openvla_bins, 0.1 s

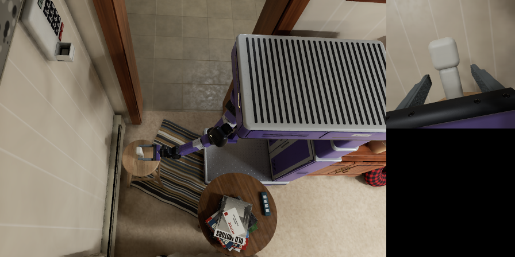R -384 174 1953, -100 -2 -9, -1 -93 36, 86. Camera 2499, 9 -36 -93

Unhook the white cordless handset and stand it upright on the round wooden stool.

134 128 128 128 128 128 204
